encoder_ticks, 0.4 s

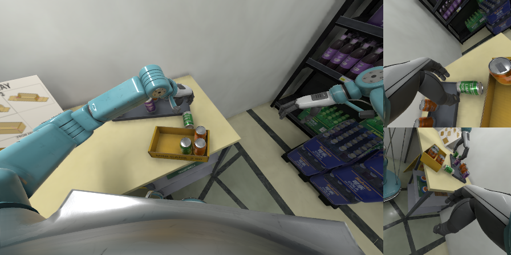R joints 54 53 -37 67 97 -87 -73, 499 -386 993, 0 0 -100, 24 97 0, 67, tips 15 6 125, 21 88 126, 4 88 125. L joints 57 31 -58 109 38 -77 26, 508 84 1007, 10 8 -99, -82 58 -4, 56, tips 15 -11 125, 21 -83 125, 4 -83 125. Torso joints 375. Base. Camera 117 7 1420, 56 6 -83, 10 -99 0
2664,2656,1626,2815,3155,1062,1212,67,15,6,125,21,88,126,4,88,125,2696,2395,1388,3287,2480,1178,2342,56,15,-11,125,21,-83,125,4,-83,125,375,0,0,2048

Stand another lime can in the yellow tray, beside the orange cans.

2664,2656,1626,2815,3155,1062,1212,67,15,6,125,21,88,126,4,88,125,2694,2411,1335,3271,2473,1284,2175,73,15,-3,125,21,-91,125,4,-91,125,375,0,0,2048
